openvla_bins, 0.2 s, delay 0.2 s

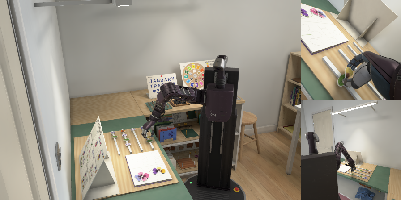R -11 250 1882, 5 94 34, -88 20 -44, 31, tips 13 17 104, 20 60 105, 5 60 105, -8 34 53, -18 34 47. Base. Camera 1819, -3 -92 -39

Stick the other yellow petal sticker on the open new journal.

136 144 88 127 92 113 50 128 128 128 128 128 128 128 128 128 128 128 128 128 128 128 128 128 128
